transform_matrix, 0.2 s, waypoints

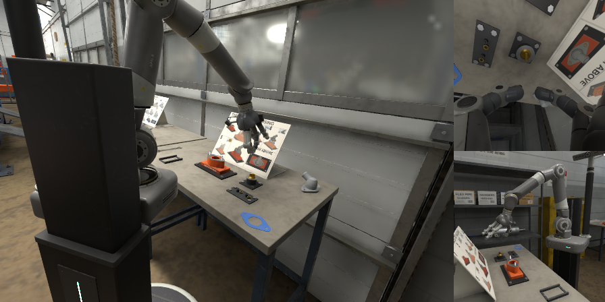R 424 -316 172, 11 -30 -95, 98 -12 15, 16, tips 0 -21 158, 30 125 157, 0 19 160, -30 122 159. Base. Camera -426 -398 435, 92 22 -31, 26 -96 8
matrix: 0.160 0.981 0.112 0.424 0.946 -0.120 -0.303 -0.316 -0.283 0.154 -0.947 0.172; gripper: 0.016; thumb: 0.000 -0.021 0.158; index: 0.030 0.125 0.157; middle: 0.000 0.019 0.160; ring: -0.030 0.122 0.159
base: 0.000 0.000 0.000

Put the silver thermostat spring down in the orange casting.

matrix: 0.150 0.987 0.055 0.431 0.930 -0.122 -0.347 -0.321 -0.336 0.104 -0.936 0.127; middle: 0.000 0.019 0.161; ring: -0.030 0.126 0.156
